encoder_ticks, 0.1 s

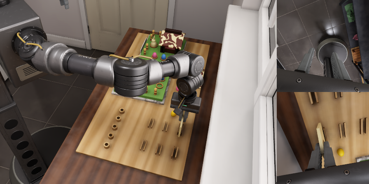R joints 118 67 -135 77 -74 14 61, 457 -639 102, 0 0 -100, -59 81 0, 7. L joints 128 44 -118 132 -72 19 -2, 410 289 210, 0 0 -100, 7 -100 0, 40. Torso joints 746. Camera -116 -1094 1006, 41 55 -73, 80 -60 0
3388,2815,517,2919,1203,2210,2738,7,3505,2545,701,3548,1234,2270,2028,40,746

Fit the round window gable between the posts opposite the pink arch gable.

3450,2803,535,2946,1129,2216,2720,8,3504,2546,700,3547,1233,2269,2026,40,746
